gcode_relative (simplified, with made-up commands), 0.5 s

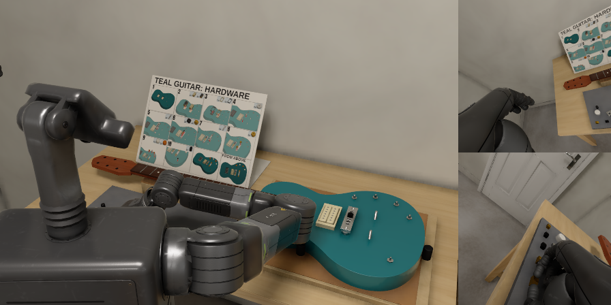R 420 21 -4, 4 9 -99, 41 91 10, 3, tips 18 33 106, 19 59 107, 7 44 70, -10 40 62, -21 39 56. L 389 270 460, 1 -1 -100, -100 0 -1, 96, tips 15 12 123, 21 -106 124, 4 -106 125, -13 -107 122, -28 -104 102. Base. Camera -529 -263 817, 86 2 -51, 1 -100 -2

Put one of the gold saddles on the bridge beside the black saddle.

T1 G91 G1 X-0.5 Y0.1 Z5.5 A0.0 B0.0 C0.0 S0.0
T1 M100 (middle) 0.1 0.1 -4.6
T1 M100 (ring) 0.2 0.9 -4.0
T1 M100 (little) -0.8 0.6 -2.7
